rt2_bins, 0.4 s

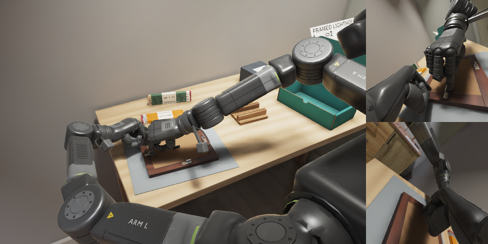R 549 178 31, 34 20 -92, 34 88 32, 0, tips 21 44 80, 17 47 124, 7 44 75, -10 40 66, -22 39 60. L 612 176 24, -8 -54 -84, -35 80 -48, 0, tips 21 -44 80, 17 -49 125, 6 -44 74, -10 -40 66, -23 -39 60. Base. Camera -43 396 608, 70 -39 -60, -50 -87 -2

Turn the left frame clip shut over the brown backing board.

0 129 128 128 128 128 128 255 128 128 128 128 128 128 128 128 128 128 128 128 128 128 128 127 129 128 128 128 128 255 128 128 128 128 129 128 128 128 128 128 128 128 128 128 128 128 128 128
